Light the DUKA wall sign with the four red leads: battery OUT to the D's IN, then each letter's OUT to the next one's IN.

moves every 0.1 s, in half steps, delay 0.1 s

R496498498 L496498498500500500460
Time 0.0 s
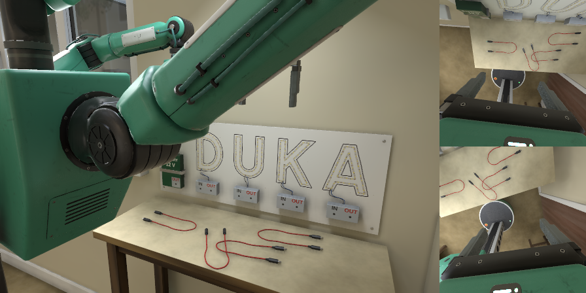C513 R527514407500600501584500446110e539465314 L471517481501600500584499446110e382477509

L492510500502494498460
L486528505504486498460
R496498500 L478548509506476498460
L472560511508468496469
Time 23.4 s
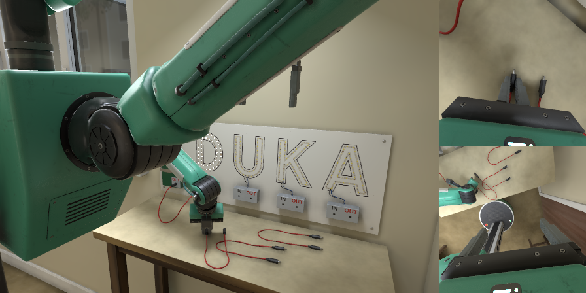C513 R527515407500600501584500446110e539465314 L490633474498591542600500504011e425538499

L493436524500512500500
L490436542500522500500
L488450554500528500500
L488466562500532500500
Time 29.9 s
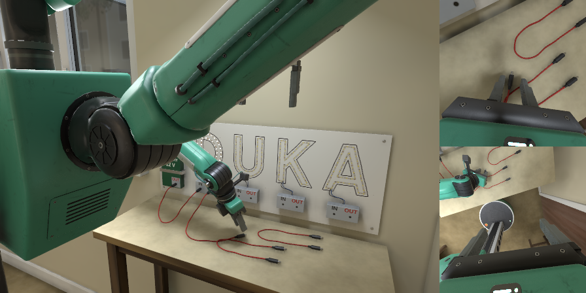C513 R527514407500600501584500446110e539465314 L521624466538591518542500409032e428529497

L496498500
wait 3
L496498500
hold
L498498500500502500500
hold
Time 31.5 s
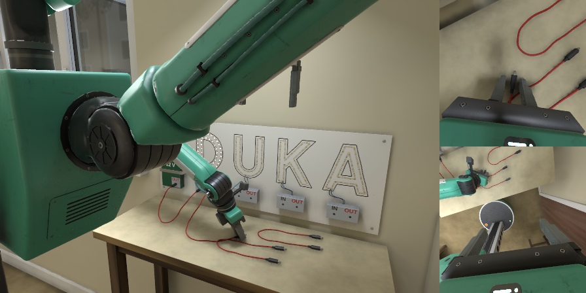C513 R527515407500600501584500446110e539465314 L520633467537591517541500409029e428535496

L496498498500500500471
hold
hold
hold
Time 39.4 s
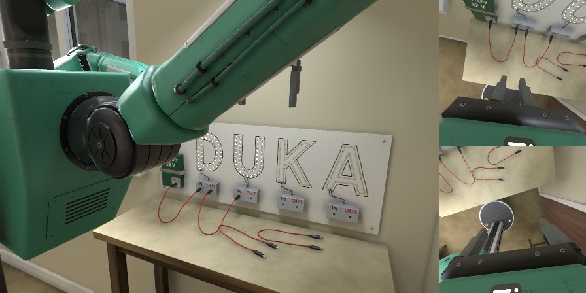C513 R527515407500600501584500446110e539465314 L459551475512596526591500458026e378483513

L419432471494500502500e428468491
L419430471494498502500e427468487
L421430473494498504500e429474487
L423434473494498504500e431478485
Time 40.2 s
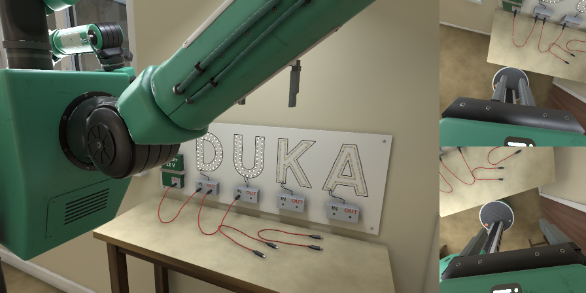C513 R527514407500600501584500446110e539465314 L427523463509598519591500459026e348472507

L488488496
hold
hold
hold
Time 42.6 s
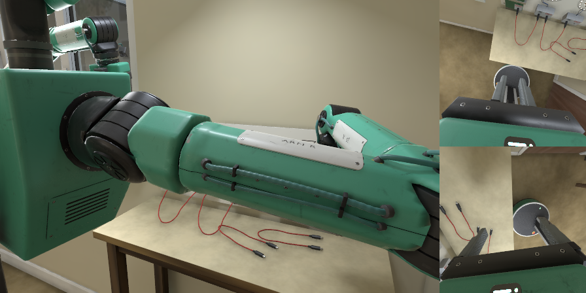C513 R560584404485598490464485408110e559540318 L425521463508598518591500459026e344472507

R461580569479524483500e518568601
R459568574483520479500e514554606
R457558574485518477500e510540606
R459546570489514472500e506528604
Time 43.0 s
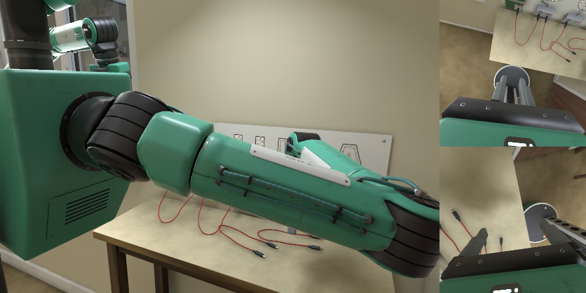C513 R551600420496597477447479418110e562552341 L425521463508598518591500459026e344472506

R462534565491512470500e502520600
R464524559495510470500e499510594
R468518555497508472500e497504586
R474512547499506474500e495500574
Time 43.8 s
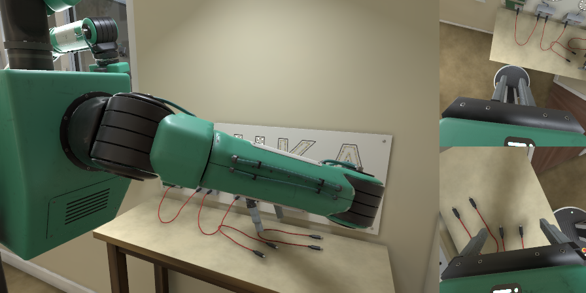C513 R541608441528592472434497425110e561554371 L425521463508598518591500459026e344472506

R494500506502500494500
hold
hold
hold
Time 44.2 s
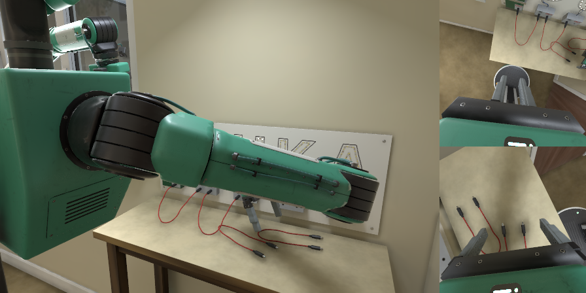C513 R540608442532590472433500425110e561553374 L425521463508598518591500459026e344472506

R498498500
R498496498
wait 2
R509508520500500500460e501484522
R518520541500500500460e500468544
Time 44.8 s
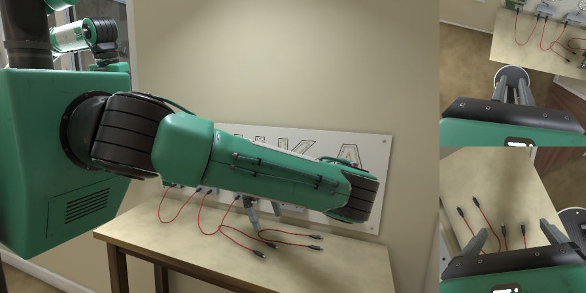C513 R540609443532591472434500425110e561552376 L425521463508598518591500459026e344472507

R522542551500502500460e494478550
R520560547500502500460e486506545
R511558528500500500463e485520529
R502544508
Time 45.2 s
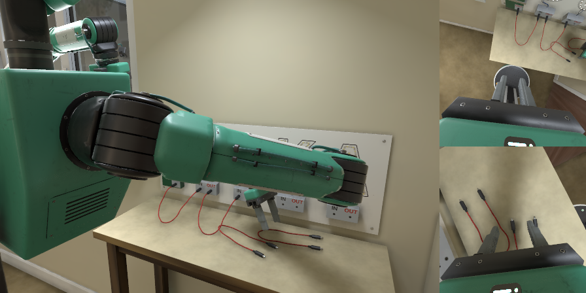C513 R545617452531590471433500426048e560550383 L425521463508598518591500459026e344472506

R500524498
hold
hold
hold
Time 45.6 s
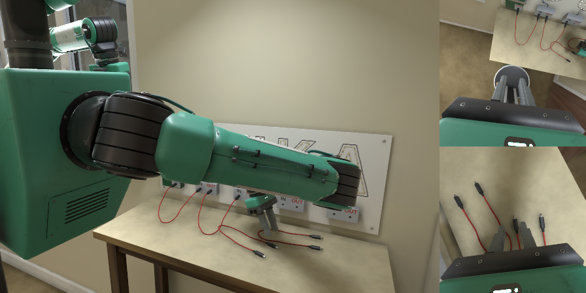C513 R545623453532590471433500426032e558552384 L425521463508598518591500459026e344471506

R498514494502500502500
R498528490
R498532490
R498530494
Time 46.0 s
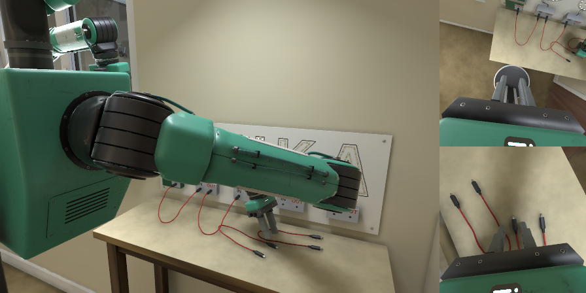C513 R545627452531591472433500426032e558554383 L424521463508598518591500459026e344472507

R498528498
R498524498
R498514498
R498504498
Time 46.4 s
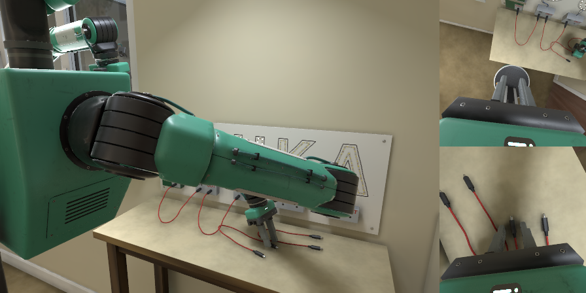C513 R545633452531591472433500426032e557556384 L425521463508598518591500459026e344472506

hold
R498498500500500500468
R500498500
hold
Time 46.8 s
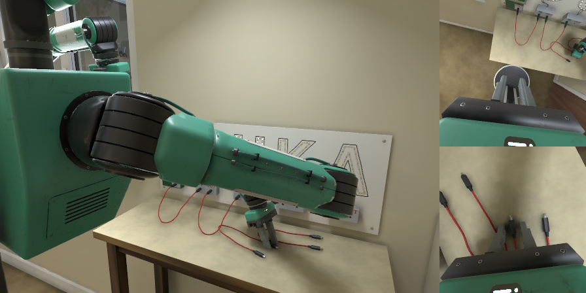C513 R545634452531591472433500426026e557557384 L425521463508598518591500459026e344472506

hold
hold
hold
R498470498
R496446500500496500500
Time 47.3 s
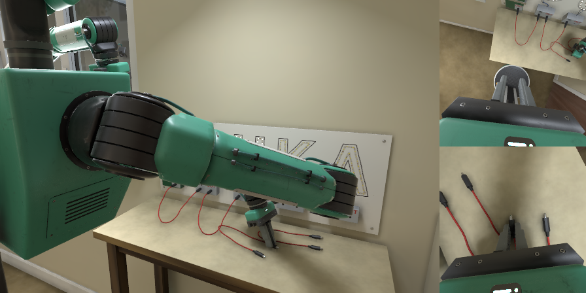C513 R545632452531591472433500426011e557556383 L425521463508598518591500459026e344472506

R492442506500484500500
R490450512500472500500
R489466518500468500500
R487482520500466500500
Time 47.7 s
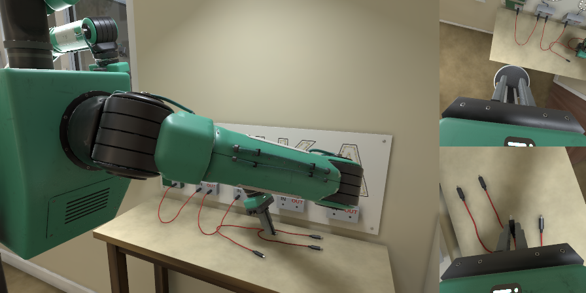C513 R543622455535591478447500415011e559551384 L424521463508598518591500459026e344471506

R485490519500464500500
R485490521500464500500
R485490521500464500500
R485492521500464500500
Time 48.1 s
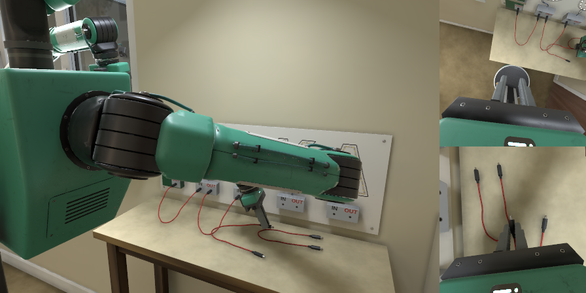C513 R541620459539591487469500405011e559549385 L425521463508598518591500459026e344472506

R485490519500464500500
R485490521502464500500
R483490521502464500500
R483490519500464500500
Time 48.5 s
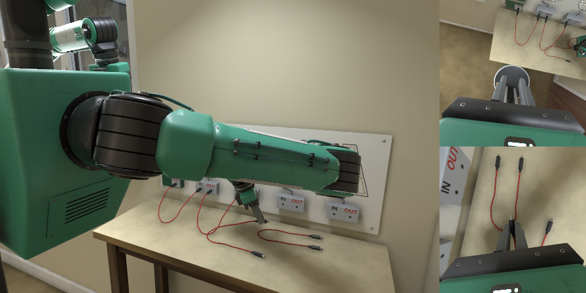C513 R537618464541591499496500400011e559547387 L425521463508598518591500459026e344471506

R483490521500464500500
R485490521500464500500
R485490521500464500500
R483490519500464500500
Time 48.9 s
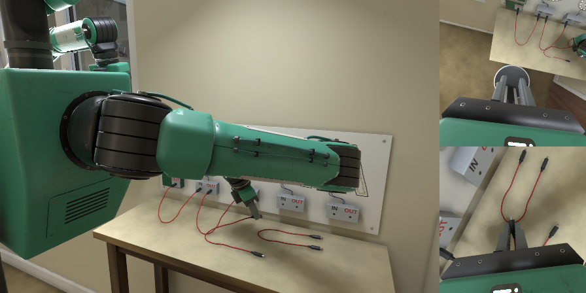C513 R534616469540591510524500403011e560545387 L424521463508598518591500459026e344472506

R481490519500464500500
R483490519502464500500
R483490519502464500500
R483492519500464500500
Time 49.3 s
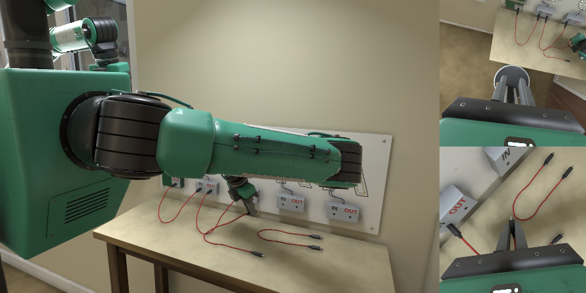C513 R530614474535591523553501415011e560542387 L424521463508598518591500459026e344472506

R481490521500464500500
R481490521500464500500
R481490519500464500500
R481490519500464500500
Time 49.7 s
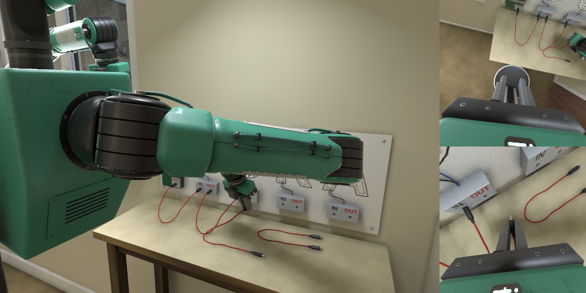C513 R527613478529591530572500430011e560540387 L425521463508598518591500459026e344472506

R483490519500466500500
R485492523500468500500
R495494532500474500500
R506498542500482500500
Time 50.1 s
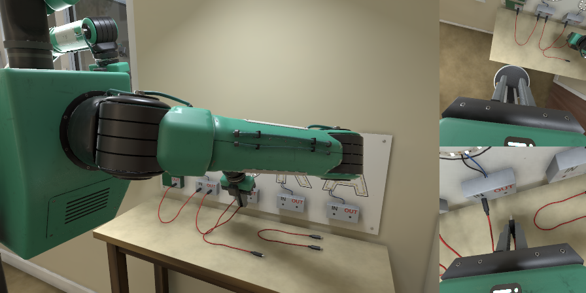C513 R524611484520591537588500452011e560538389 L424521463508598518591500459026e344472506

R512500542
R513502536502496500500
R509500520
hold
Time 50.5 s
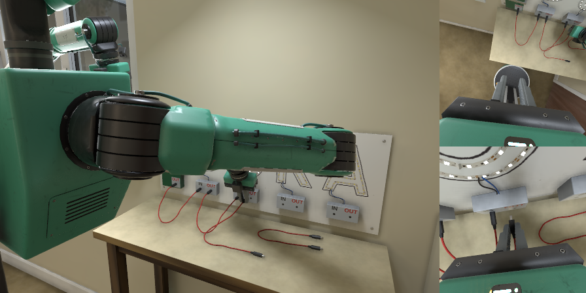C513 R526612492518591538590500456011e559538393 L425521463508598518591500459026e344471506

hold
hold
R506500498
R510502500
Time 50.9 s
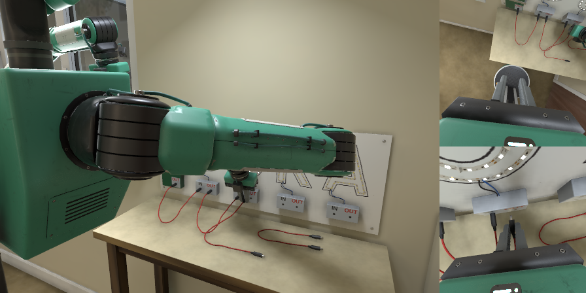C513 R527612492518590538590500456011e559538392 L424521463508598518591500459026e344471506

R512504502
R512504502498502500500
R508500502
R504498506
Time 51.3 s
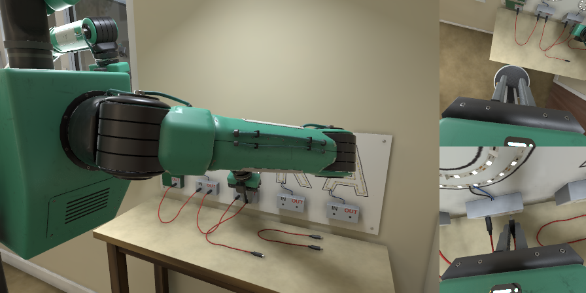C513 R529613493519591537590500455011e559538392 L425521463508598518591500459026e344471506

R504498510
R507498514
R507496518
R509498522
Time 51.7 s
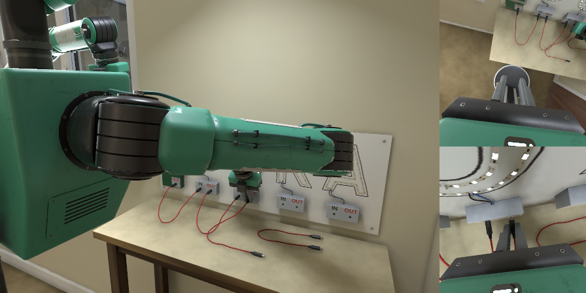C513 R530613494518591536589500455011e558538394 L424521462508598518591500459026e344472506

R511498526
R511498526
hold
hold
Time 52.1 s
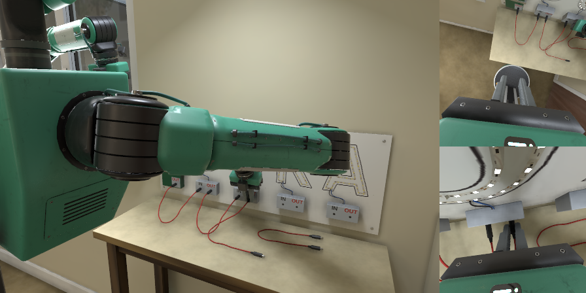C513 R531613496518592535589500455011e557538396 L424521462508598518591500459026e344472507

R504496510
R500496502
hold
R498496502
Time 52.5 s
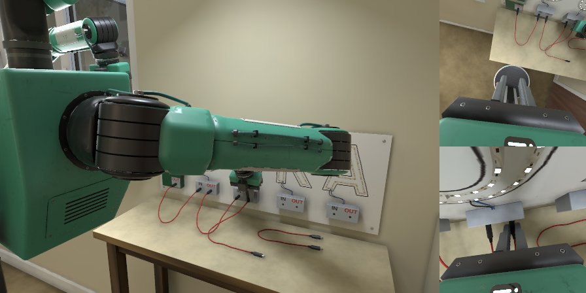C513 R531613496518591536590500455011e558538395 L425521463508598518591500460026e344472507

hold
hold
R498496500
hold
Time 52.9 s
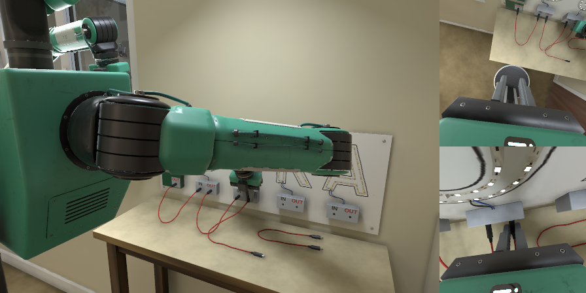C513 R531613496519591537589500455011e558538395 L425521463508598518591500460026e344472507

hold
hold
R496496498502500500515
hold
R498498498
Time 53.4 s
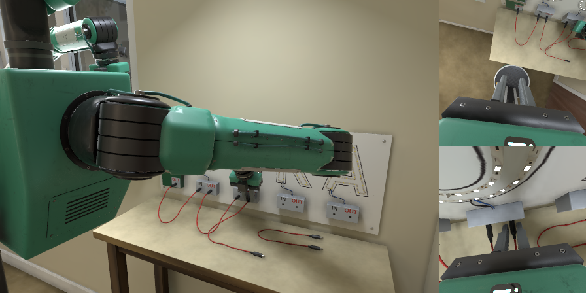C513 R531613496518591537589500455025e558538394 L425521463508598518591500459026e344471506

hold
R496488490
R489466476
R489456460500508498506
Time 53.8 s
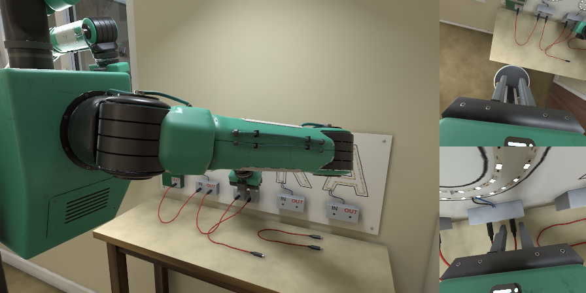C513 R530611495518591538590500455026e558538394 L425521463508598518591500459026e344471506

R490462448500520498500
R494478450500528500500
R500494456500534500500e506498488
R505506460500536500500e502500496
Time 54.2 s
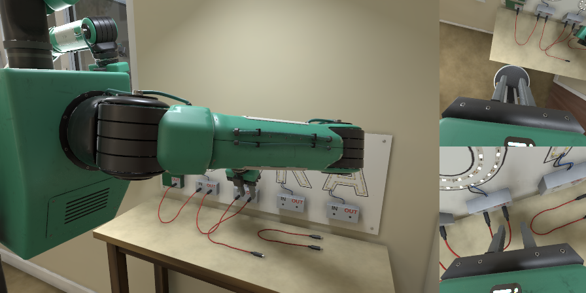C513 R529605484526591534579500439032e561535388 L424521463508598518591500459026e344472506

R505508460500536500500e500504498
R505506460500536500500e500510496
R503504460500536500500
R503504460500536500500
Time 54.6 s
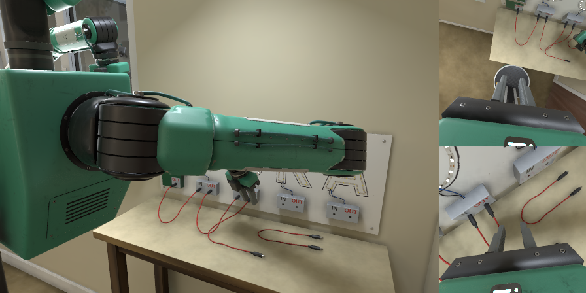C513 R530607476533591526562500422032e561536387 L425521463508598518591500459026e344472506

R503504460500536500500
R503506460500536500500
R503508460500534500500
R502506458500534498500
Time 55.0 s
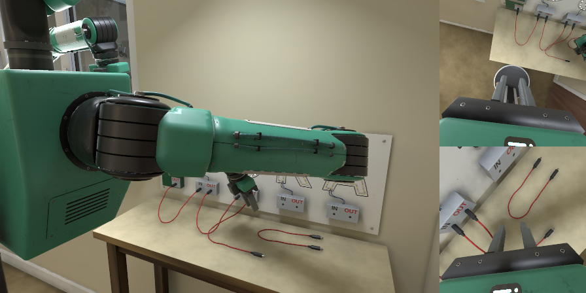C513 R531608467539591515536500407032e562539385 L425521463508598518591500459026e344472506

R502504458500536498500
R503506460500536500500
R503506460500536500500
R503506460500536500500
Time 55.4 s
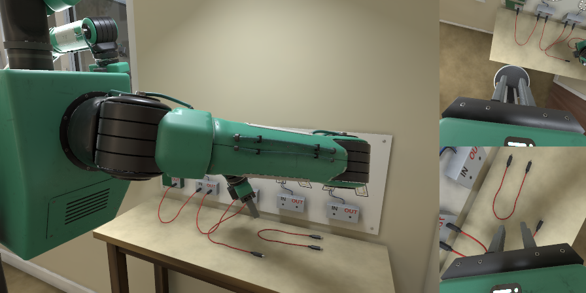C513 R531610459542591505512500401032e562541383 L424521463508598518591500459026e344472506

R500506458500536500500
R498506458500534500500
R501504460500534500500
R501506460500536500500
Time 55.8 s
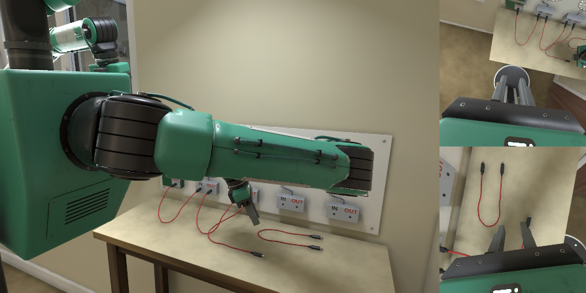C513 R532611450542591494486500401032e562543381 L425521463508598518591500459026e344472506

R501506460500536500500
R501518462500534500500
R499542466498530500500
R499554476500520500500
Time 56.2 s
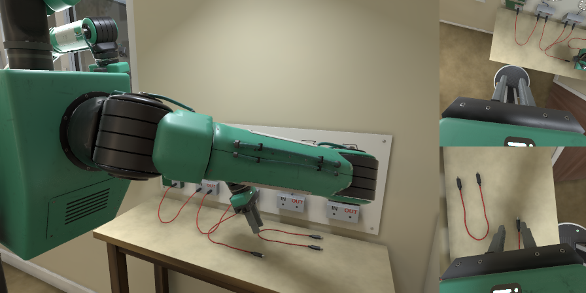C513 R532615442539591483460500408032e562546377 L425521463508598518591500459026e344472506

R498550488500510500500
R498534494
hold
R498500500
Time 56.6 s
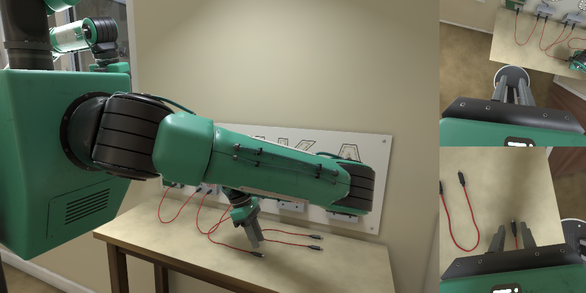C513 R532625439537591480453500412032e561551376 L425521463508598518591500459026e344472506

hold
hold
R496518500
R494538500502500500500
R494542500
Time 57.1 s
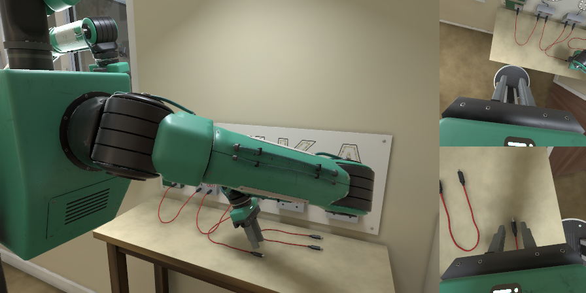C513 R532627440537591480454500411032e560554377 L425521463508598518591500459026e344472506

R498534500
R498520498
hold
hold
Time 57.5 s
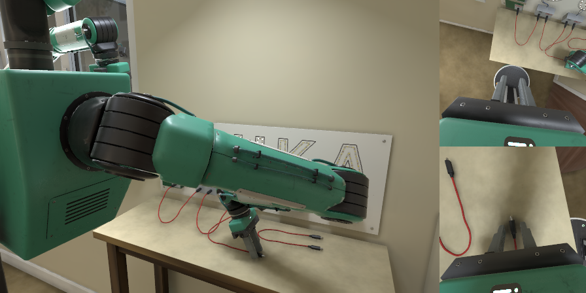C513 R531634440537591481454500411032e559556377 L425521463508598518591500459026e344472506

R498498498500500500468
hold
hold
R500498500
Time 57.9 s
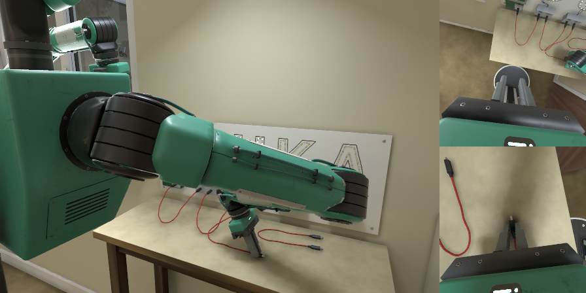C513 R531634440537591481454500411011e559556377 L425521463508598518591500459026e344472506

hold
hold
hold
R498470498
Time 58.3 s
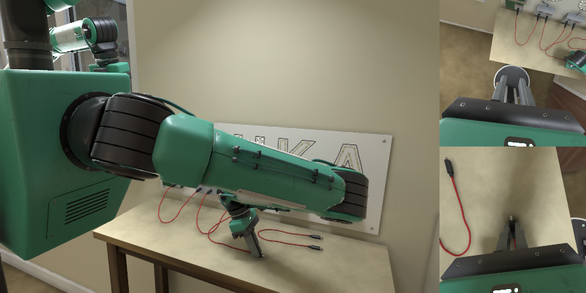C513 R531634440537591481454500411011e559556377 L425521463508598518591500459026e344472506

R500444500500496500500
R506442508500484500500
R515450515500472500500
R517468519500466500500
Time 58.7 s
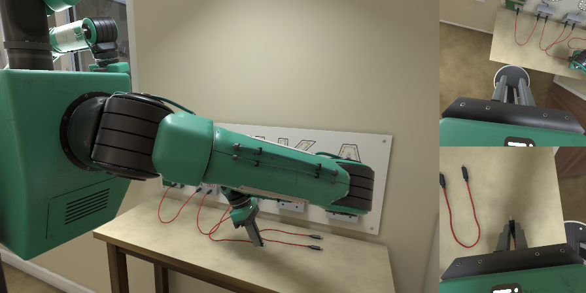C513 R532624441539591484461500408011e561551376 L424521463508598518591500459026e344472506

R517484521500464500500
R517490521500464500500
R517490523500464500500
R515490523500462500500
